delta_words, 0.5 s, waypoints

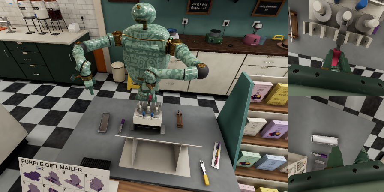R -358 614 737, 1 100 0, -39 0 92, 0. L 47 661 738, 0 100 3, -99 0 13, 19. Base. Camera 858, 0 66 76, 100 -1 0

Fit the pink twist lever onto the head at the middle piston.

R right 0 L left 1 up 1 near 6 tipaway 0 close 9 B500500500
